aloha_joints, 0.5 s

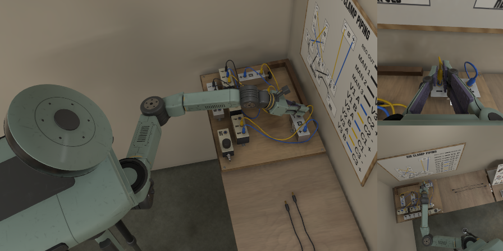R joints -62 84 84 94 111 39 -20, 946 72 106, 80 -29 -52, -32 -95 3, 11. Torso joints 613. Base. Camera 244 -646 1326, 19 58 -80, 88 -45 -12
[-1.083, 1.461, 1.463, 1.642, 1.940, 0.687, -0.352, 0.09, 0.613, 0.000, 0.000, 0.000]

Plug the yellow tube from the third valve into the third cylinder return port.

[-1.110, 1.449, 1.471, 1.675, 1.957, 0.686, -0.360, 0.00, 0.613, 0.000, 0.000, 0.000]
